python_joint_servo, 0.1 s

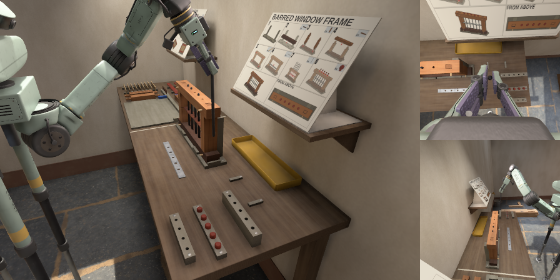R joints -28 122 57 81 -93 -109 -57, 736 -166 453, 51 -3 -86, -5 -100 0, 9. Torso joints 607. Base. Camera 444 -871 622, 33 81 -48, 93 -38 0
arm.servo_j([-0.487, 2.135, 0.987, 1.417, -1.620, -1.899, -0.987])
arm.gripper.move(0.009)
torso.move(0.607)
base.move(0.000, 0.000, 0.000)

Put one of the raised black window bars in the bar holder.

arm.servo_j([-0.392, 2.130, 1.071, 1.444, -1.614, -1.863, -1.093])
arm.gripper.move(0.000)
torso.move(0.606)
